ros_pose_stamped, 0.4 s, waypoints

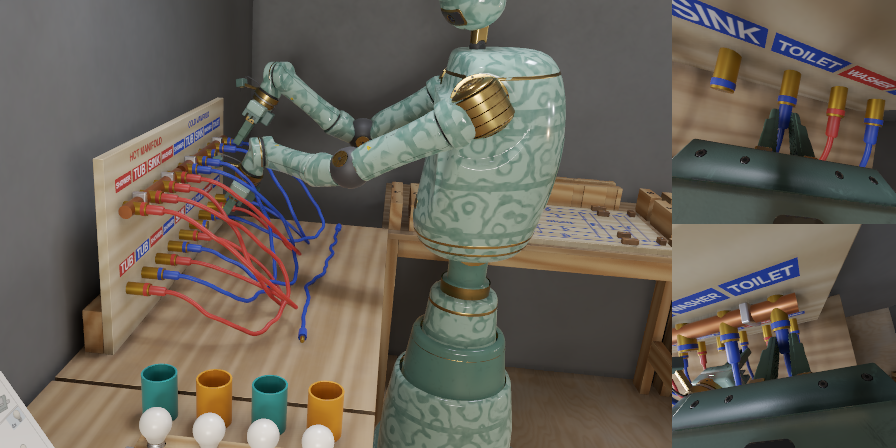R 637 -190 1079, 50 9 -86, 0 -99 -10, 15. L 636 -28 914, 50 -15 -86, 0 -99 17, 15. Base. Camera 215 1595 1460, 7 -94 -32, -99 -10 6
right_pose: {position: {x: 0.6374, y: -0.1904, z: 1.0788}, orientation: {x: -0.964, y: 0.014, z: -0.260, w: 0.048}}
right_gripper: {position: 0.0154}
left_pose: {position: {x: 0.6362, y: -0.0281, z: 0.9144}, orientation: {x: 0.963, y: 0.019, z: 0.255, w: 0.081}}
left_gripper: {position: 0.0153}
base: {forward: 0.0000, left: 0.0000, turn_left: 0.000}

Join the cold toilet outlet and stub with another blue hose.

right_pose: {position: {x: 0.6384, y: -0.1916, z: 1.0773}, orientation: {x: -0.961, y: 0.019, z: -0.272, w: 0.047}}
right_gripper: {position: 0.0003}
left_pose: {position: {x: 0.6393, y: -0.0273, z: 0.9127}, orientation: {x: 0.960, y: 0.018, z: 0.268, w: 0.081}}
left_gripper: {position: 0.0003}
base: {forward: 0.0012, left: -0.0001, turn_left: 0.001}
